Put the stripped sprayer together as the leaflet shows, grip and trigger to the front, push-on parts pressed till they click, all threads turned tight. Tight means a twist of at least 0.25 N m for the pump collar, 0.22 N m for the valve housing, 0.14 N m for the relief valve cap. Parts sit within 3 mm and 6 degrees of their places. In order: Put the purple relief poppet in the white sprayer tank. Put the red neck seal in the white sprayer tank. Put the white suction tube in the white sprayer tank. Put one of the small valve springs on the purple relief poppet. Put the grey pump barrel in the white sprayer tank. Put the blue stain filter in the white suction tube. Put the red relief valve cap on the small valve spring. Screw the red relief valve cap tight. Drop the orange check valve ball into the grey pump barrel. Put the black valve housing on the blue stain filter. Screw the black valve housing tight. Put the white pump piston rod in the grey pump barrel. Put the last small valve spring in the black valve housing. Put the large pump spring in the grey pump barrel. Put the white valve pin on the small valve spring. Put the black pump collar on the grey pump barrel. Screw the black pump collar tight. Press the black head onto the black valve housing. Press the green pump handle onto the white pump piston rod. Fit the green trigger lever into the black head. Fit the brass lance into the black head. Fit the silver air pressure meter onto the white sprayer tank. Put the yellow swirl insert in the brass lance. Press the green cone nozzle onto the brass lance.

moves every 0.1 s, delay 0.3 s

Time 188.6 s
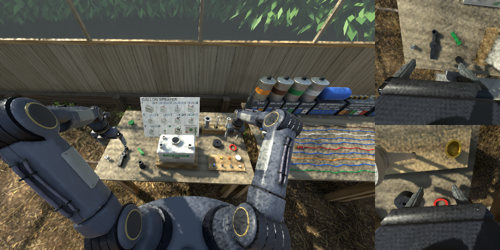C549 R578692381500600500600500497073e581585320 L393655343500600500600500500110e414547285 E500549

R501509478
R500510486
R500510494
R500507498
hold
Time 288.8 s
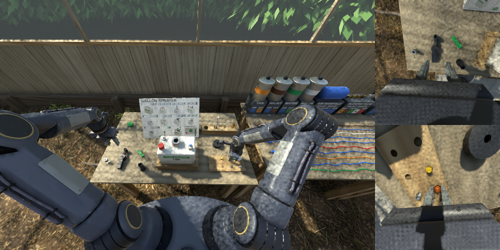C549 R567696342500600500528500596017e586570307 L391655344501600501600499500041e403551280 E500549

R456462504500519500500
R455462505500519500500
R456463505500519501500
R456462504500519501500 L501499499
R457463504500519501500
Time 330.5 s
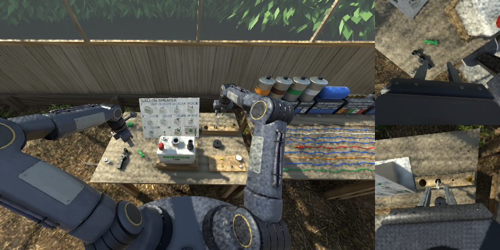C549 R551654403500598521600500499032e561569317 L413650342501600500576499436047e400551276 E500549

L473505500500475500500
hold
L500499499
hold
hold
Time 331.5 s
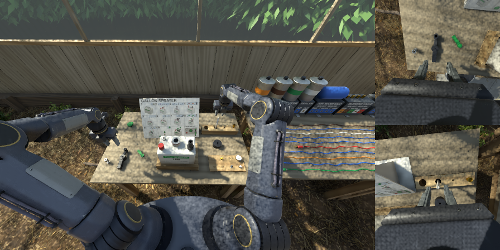C549 R551654403500598521600500499032e562569317 L391655343501600500600499501047e397554277 E500549

hold
R501509499499500500500
R501518499
R501523499
R501521500
R501516499
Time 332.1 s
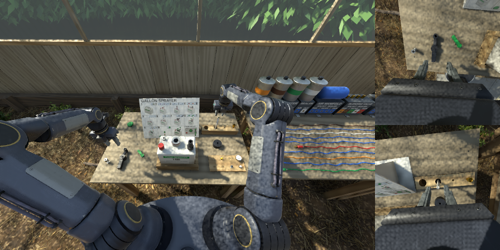C549 R551655403500598521600500499032e561570318 L391655343501600500600499501047e397554277 E500549

R501511499
R500504499
hold
hold
R501499499500500500475
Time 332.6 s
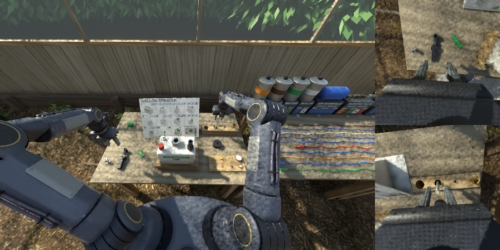C549 R552665403500598520600500499032e561574321 L391655343501600500600499500047e397554277 E500549

hold
hold
hold
hold
hold
hold
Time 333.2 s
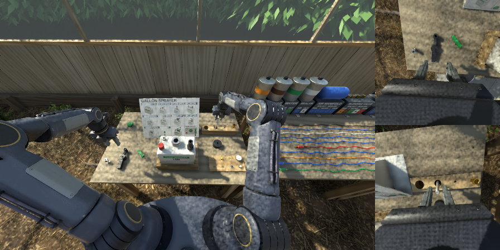C549 R552665403501598520600500499018e561574321 L391655343501600500600499500047e397554277 E500549

hold
R500500499500500500497
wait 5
R501481499
R499463498
R491456493
R482461487
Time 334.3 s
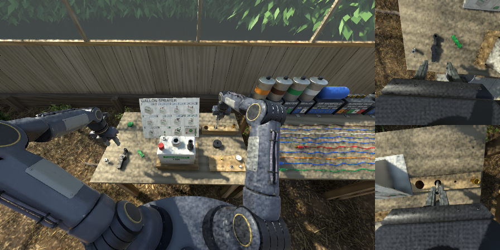C549 R552665403501598520600499499009e561574321 L391655343501600500600499500047e397554277 E500549

R469465479500500501500
R462470473
R458473470
R458473470e488479481
R458472470
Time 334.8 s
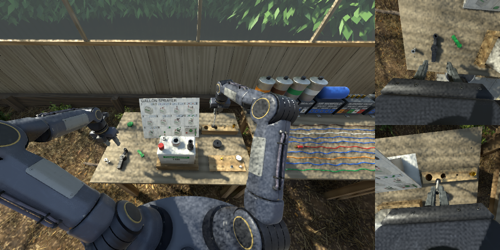C549 R542645397500598521600500499009e559563313 L391655343501600500600499500047e397554277 E500549

R458472470
R458473470
R457473470
R458473470
R457472470
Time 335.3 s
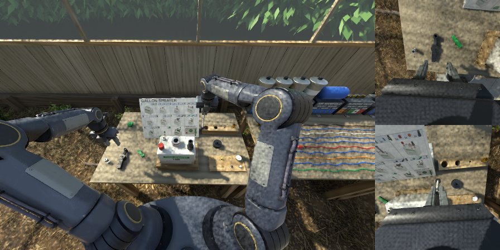C549 R519630381500598521600500499009e552551302 L391655343501600500600499500047e397554277 E500549

R458472470
R459474471
R461481472
R463488473
R471498479
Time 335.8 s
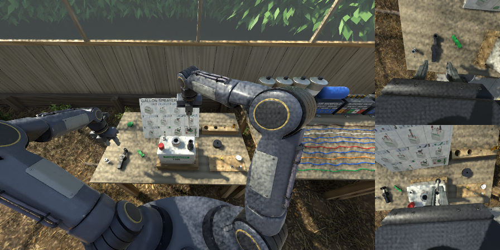C549 R497616366500598521600500499009e544544293 L392655343501600500600499500047e397554277 E500549

R478505484
R489506491
R496502496
R500500498
hold
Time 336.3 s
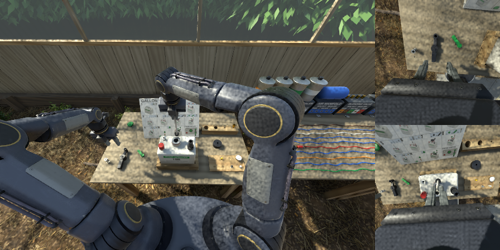C549 R480614355500598520600500499009e536543289 L392655343501600500600499500047e398554277 E500549

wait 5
R503499499
hold
hold
hold
hold
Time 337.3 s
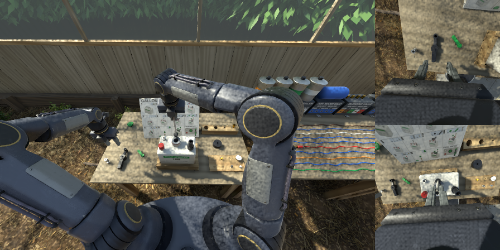C549 R480614355500598520600500499009e536543289 L392655343501600500600499500047e398554277 E500549

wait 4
R501501492
R501503486
R501503484499500500500
R501503486
R500503491
R500503496
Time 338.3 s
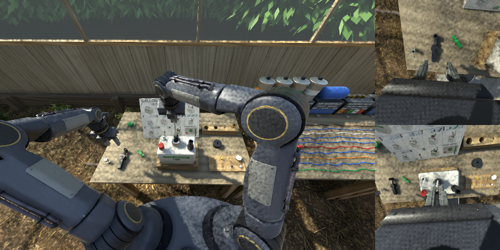C549 R480615351500598520600500499009e537542288 L392655343501600500600499500047e398554277 E500549

R501504498
R502504499
R502504499
R501504499
R501503499
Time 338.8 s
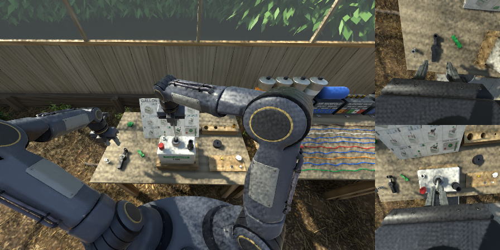C549 R480617348500598519600500499009e537541286 L392655343501600500600499500047e398554277 E500549

hold
hold
hold
R501514499
R501529499
R501537499
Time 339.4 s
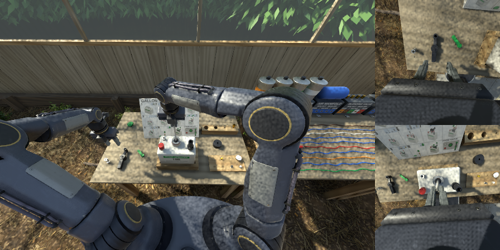C549 R480619348500598519600500499009e537541287 L392655343501600500600499500047e398554277 E500549

R501536499
R501534499
R501532499
R501523499
R501513499
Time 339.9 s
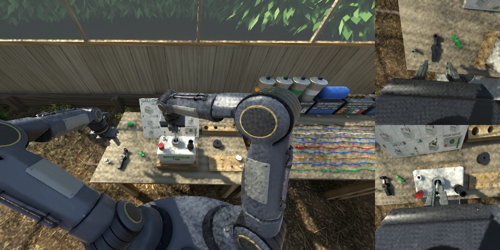C549 R480633349500598519600500499009e534543290 L392655343501600500600499500047e398554277 E500549

R501505499
hold
hold
hold
R501499499500500500512
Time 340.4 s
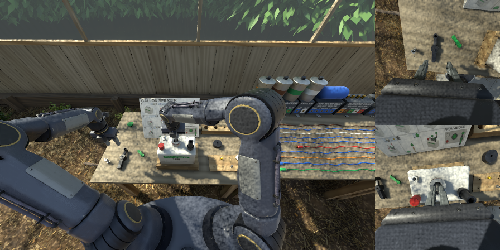C549 R480644349500598519600500499009e531546293 L392655343501600500600499500047e398554277 E500549

hold
hold
hold
hold
hold
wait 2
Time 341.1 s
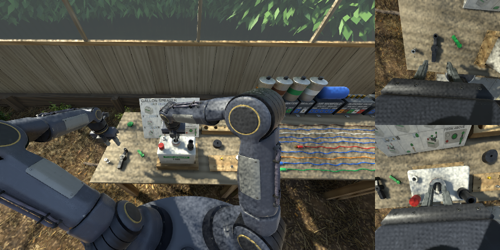C549 R480644349500598519600500499021e531546293 L392655343501600500600499500047e398554277 E500549

R503485498500500500515
R508472497
R524470493499500501500
R542478490497500500500
R553489488496500500500
R554500487496500500500
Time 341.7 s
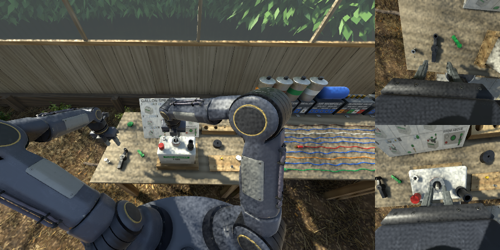C549 R481638348500598519600500499029e534544291 L392655343501600500600499500047e398554277 E500549

R552508487497500500500
R552513487497500500500
R549520488497500500500
R545527489497500500500
R542534489497500499500
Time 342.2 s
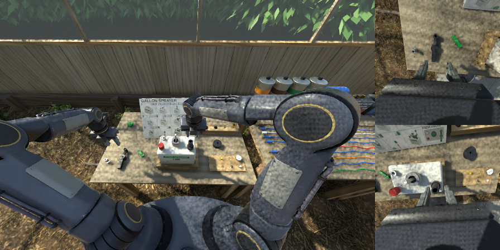C549 R506634343500599514600500499036e552539283 L392655343501600500600499500047e397554277 E500549

R540537490498500499500
R538538491498500500500
R538538490497501500500
R538538490
R539539490498500500500
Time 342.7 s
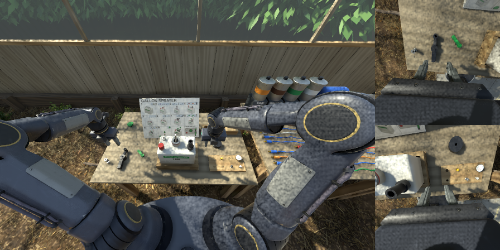C549 R529649337500600509600500499036e561539282 L391655343501600500600499500047e397554278 E500549

R539538491498500500500
R537537491497500500500
R537538490
R537537491498500500500
R531530492
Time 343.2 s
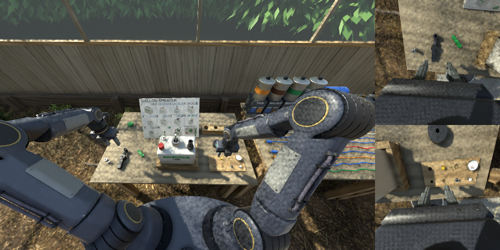C549 R549670333500600504600500499036e566545291 L391655343501600500600499500047e397554277 E500549

R524523494499500499500
R514513496
R506505498
hold
hold
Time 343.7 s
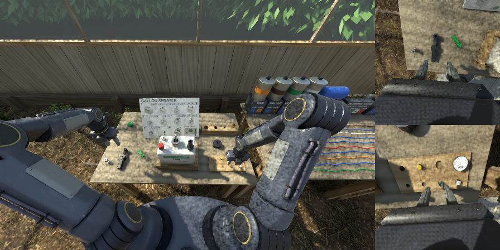C549 R566688328500600500600500499036e573556302 L391655343501600500600499500047e397554277 E500549

hold
hold
hold
hold
R500500500
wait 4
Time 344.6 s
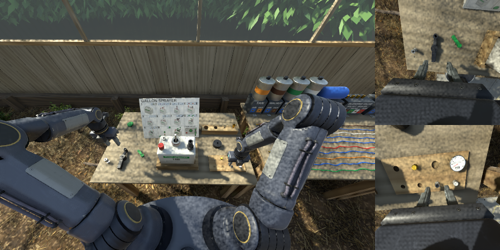C549 R568689328500600500600500499036e574557303 L391655343501600500600499500047e397554277 E500549

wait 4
R500510499
R500519499500500501500
R500520499
R500512500
R500506499
hold
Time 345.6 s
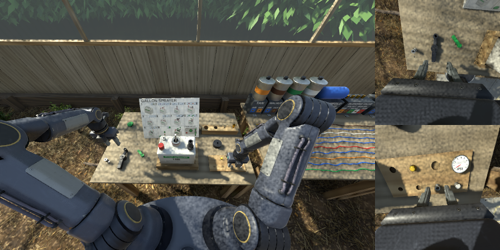C549 R567694328500600500600500499036e574560306 L391655343501600500600499500047e397554277 E500549

hold
R500499499500500500474
hold
hold
hold
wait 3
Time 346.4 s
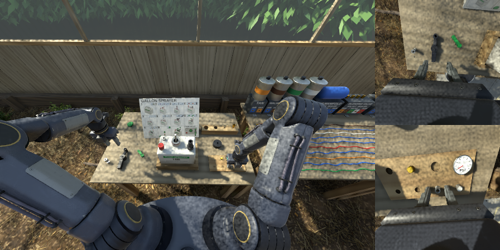C549 R567697328500600500600500499035e573562309 L391655343501600500600499500047e397554277 E500549

hold
R496489501500500500497
R490477502500500500497
R477466505501500500505e492477480
R468461506
R462458507
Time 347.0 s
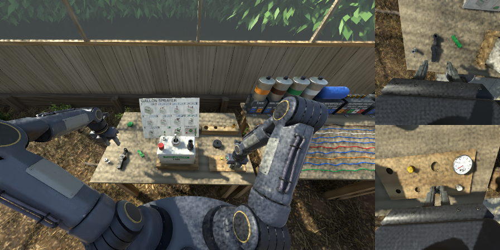C549 R567695328500600500600500499013e573561308 L391655343501600500600499500047e397554277 E500549

R462459507
R461458508
R462459508
R462459508
R462459508
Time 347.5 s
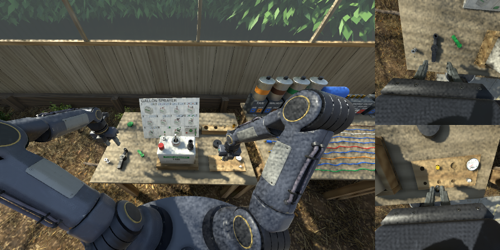C549 R551675332500600501600500499012e566549296 L391655343501600500600499500047e397554277 E500549

R462459508
R462458508
R462458508
R462461507
R459467508
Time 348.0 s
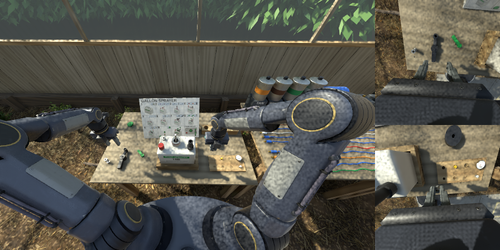C549 R530654337500600501600500499012e560542287 L391655343501600500600499500047e397554278 E500549

R458474509
R465488507
R474500505
R486505503
R495503501
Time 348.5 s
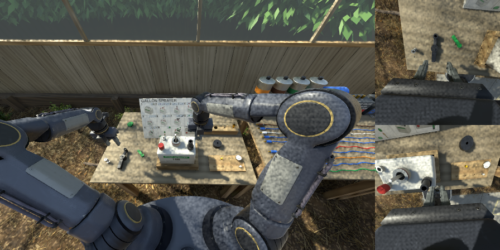C549 R509635341500600500600500499012e553541287 L391655343501600500600499500047e397554278 E500549

hold
hold
R501499499
hold
hold
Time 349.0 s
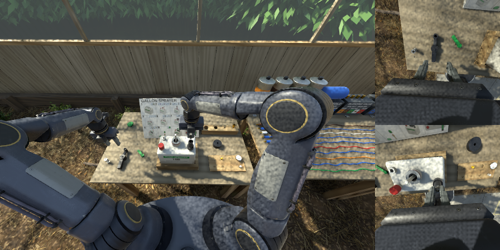C549 R501635343500600500600500499012e548542290 L392655343501600500600499500047e397554277 E500549

R501501495
R501503492
R501504490
R501504491499500500500
R501503494
R501503497
R501504498
R501505499
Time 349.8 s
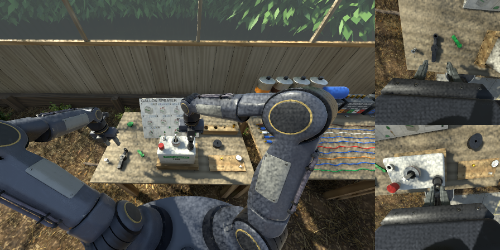C549 R501637340500600500600500499012e548542289 L392655343501600500600499500047e397554277 E500549

R501504499
hold
R501500499
hold
hold
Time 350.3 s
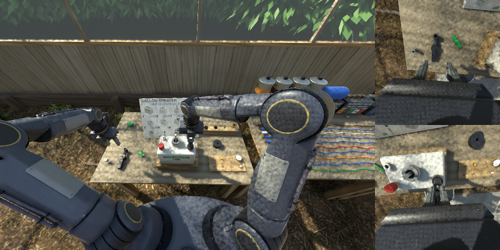C549 R501639339500600500600500499012e548542290 L392655343501600500600499500047e397554277 E500549

R501502499
R501505499500500500512
hold
hold
hold
hold
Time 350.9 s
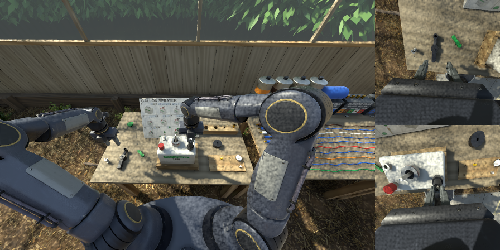C549 R501640339500600500600500499012e547542290 L392655343501600500600499500047e397554277 E500549

hold
hold
hold
R518491500 L486516497500500500494
R536484501 L471533494
R548488502500499501500 L463542492
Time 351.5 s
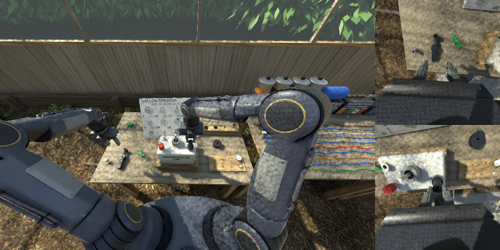C549 R501641339500600499600500499024e547542290 L392655343501600500600499500047e397554277 E500549

R550498502 L463540492501501501500
R552507503 L463541492e477529506
R551511503 L466539493
R550513503 L471533494
R552513502 L477525495500501500500
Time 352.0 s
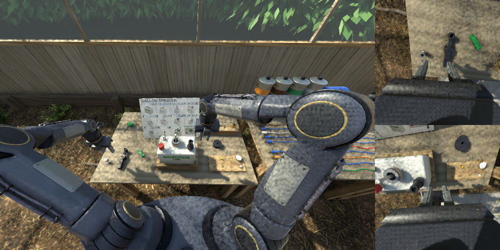C549 R521637341499600499600501500024e558540284 L376673340501600500600499500047e390563281 E500549

R552513502 L487514496
R550513502501499499500 L495505498
R551513503
R551513503
R551513502500500500500
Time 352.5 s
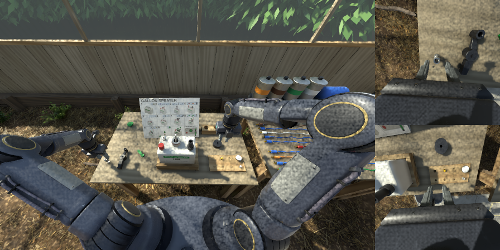C549 R547644342499600499600501500024e567541282 L364687338501600500600499499041e382575283 E500549

R551514502
R551514502
R546512502
R530508501
R511502500
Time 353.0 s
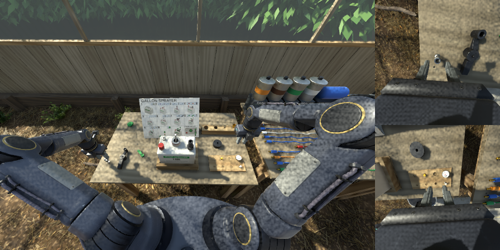C549 R574652344500600500600500501024e575544283 L363687338501600500600499499041e381575283 E500549

hold
hold
L501510500
L501521500500500501500
L501522500
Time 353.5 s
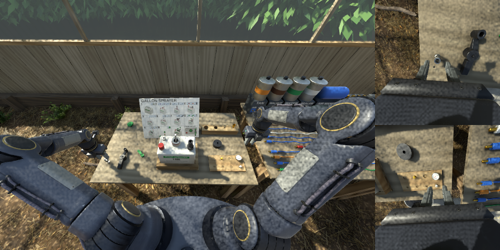C549 R584654345500600500600500501024e578546285 L363687338501600500600499499041e381575283 E500549

L500515500
R500500499 L500507499
hold
hold
L501499499501500500473
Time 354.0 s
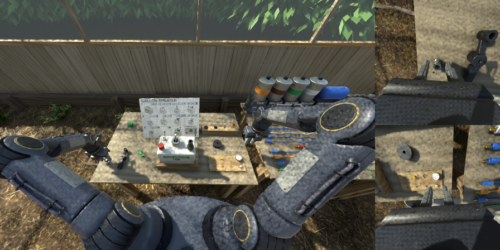C549 R584654345500600500600500501024e578546285 L363696338500600500600500499041e380580286 E500549

hold
hold
hold
hold
hold
hold
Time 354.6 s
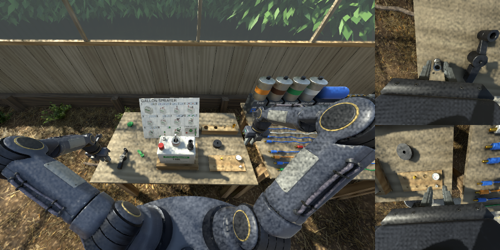C549 R584655345500600500600500501024e578546285 L363696338500600501600500499024e380580286 E500549

L500500499500500500495
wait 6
L510487501
L521474502
L532466504
L539464504
L543466505
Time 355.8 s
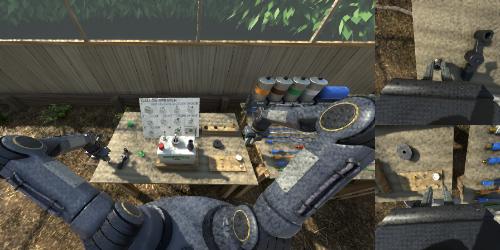C549 R584655345500600500600500500024e578546285 L366693339500600501600500499018e381579286 E500549

L545468505e519476497
L547470504e518479497
L547472504
L548473505
L548473505
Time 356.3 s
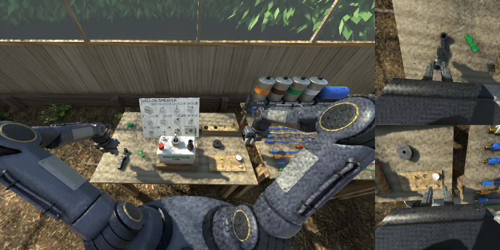C549 R584655345500600500600500500024e578546285 L387675341500600501600500499018e391564284 E500549

L548473505
L547473505
L548472506
L547473505
L548473505
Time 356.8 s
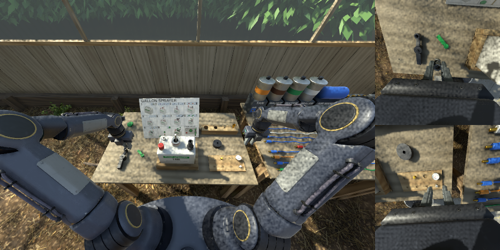C549 R584655345500600500600500500024e578546285 L412661344500600501600500499018e401554283 E500549

L548473505e513495505
L548473505e512497507
L547474505
R500499499500499500500 L548473505
L547474505
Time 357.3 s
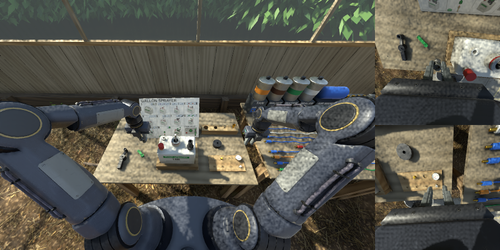C549 R584655345500600500600500500024e578546285 L437647347500600501600500499018e409549284 E500549

R500499499500500500500 L546474505
L547474505
L543480504
L537489503
L530498503
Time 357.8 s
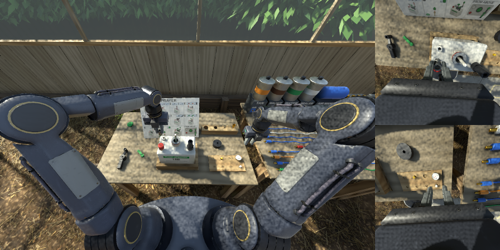C549 R584655345500600500600500501024e578546285 L462633351500600500600500499018e418548290 E500549

L524504502
L514505501
L506502500
hold
hold
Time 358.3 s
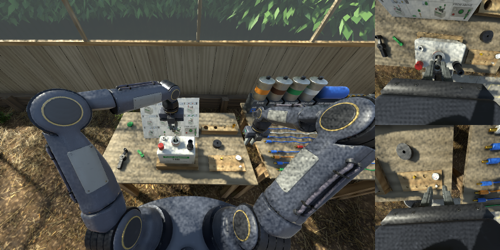C549 R584655345500600500600500501024e578546285 L479630352500600500600500499018e427549297 E500549

L499500499
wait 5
L498499499
hold
hold
hold
hold
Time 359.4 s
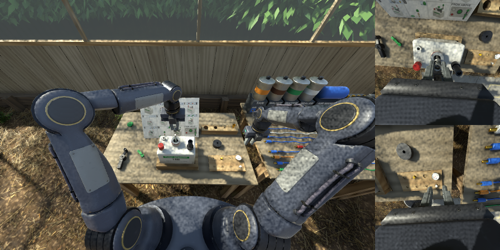C549 R584655345500600500600500501024e578546285 L479631353500600500600500499018e428550298 E500549

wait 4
L500501495
L500503491
L501504489501500500500
L501504490e496500498
L500503494
L499502498
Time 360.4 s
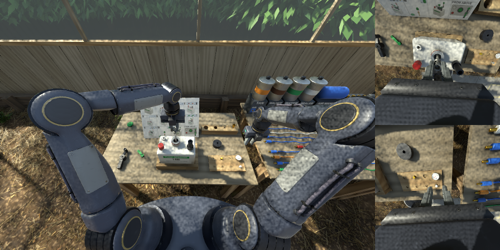C549 R584655345500600500600500501024e578546285 L479632351500600501600500499018e427549297 E500549

L499503499
L499505499
L499505499
L500505499
hold
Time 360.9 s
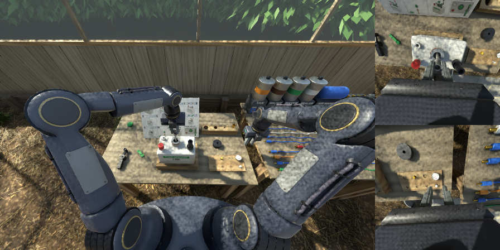C549 R584655345500600500600500501024e578546285 L480634349500600501600500499018e426549296 E500549

hold
hold
L499505499
L499512498
L498515498
L498514498
